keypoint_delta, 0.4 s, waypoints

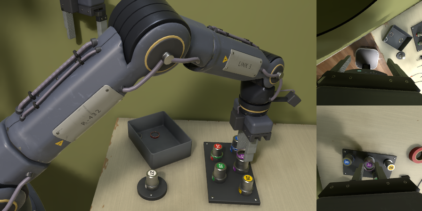R 211 516 594, 0 100 0, 17 0 -99, 34. L -181 300 771, 0 100 0, 78 0 -62, 110. Camera 586, 0 54 84, 100 0 0

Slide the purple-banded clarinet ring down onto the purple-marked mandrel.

R499508498502500491498500511 L500500500500500500500500500
